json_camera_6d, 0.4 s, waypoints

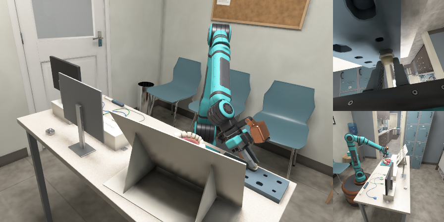R 331 196 872, 53 83 -16, 65 -28 71, 21. Base. Camera 569, 7 -91 -42
{"arm": {"position": [0.331, 0.196, 0.872], "rotation": [-0.549, 0.477, 0.686, 0.648, -0.276, 0.710], "gripper": 0.021}, "base": [0.000, 0.000, 0.000]}

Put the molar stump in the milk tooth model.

{"arm": {"position": [0.325, 0.136, 0.849], "rotation": [-0.525, 0.466, 0.712, 0.688, -0.260, 0.678], "gripper": 0.000}, "base": [0.000, 0.000, 0.000]}
